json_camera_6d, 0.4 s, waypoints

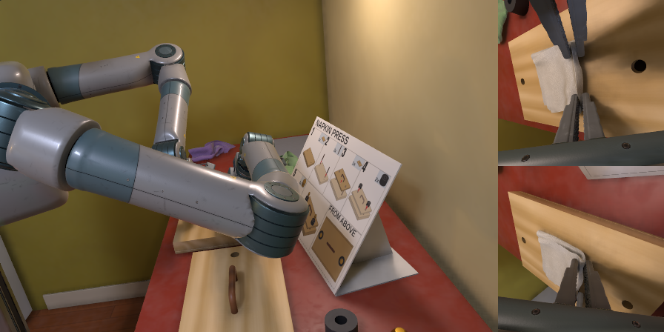R -46 113 1127, -25 60 76, 10 79 -60, 12. L -137 125 1128, 21 57 79, 10 80 -60, 8. Base. Camera 565, -14 -92 -36
{"right": {"position": [-0.046, 0.113, 1.127], "rotation": [0.962, 0.074, 0.264, 0.102, 0.795, -0.598], "gripper": 0.012}, "left": {"position": [-0.137, 0.125, 1.128], "rotation": [0.971, -0.210, -0.111, 0.104, 0.796, -0.596], "gripper": 0.008}, "base": [0.000, 0.000, 0.000]}

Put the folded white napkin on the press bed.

{"right": {"position": [-0.046, 0.110, 1.125], "rotation": [0.962, 0.075, 0.264, 0.102, 0.795, -0.598], "gripper": 0.019}, "left": {"position": [-0.138, 0.123, 1.125], "rotation": [0.971, -0.211, -0.110, 0.105, 0.796, -0.596], "gripper": 0.016}, "base": [0.000, 0.000, 0.000]}
